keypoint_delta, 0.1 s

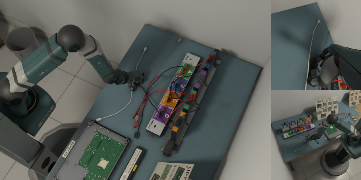R -87 1432 738, 30 92 -25, 64 0 76, 14, tips 17 27 106, 17 69 107, 6 44 72. Base. Camera 1431, -7 89 45, 100 7 0

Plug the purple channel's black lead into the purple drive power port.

R500501501496499496502500503t500497501i500500501m500500502 B500500500
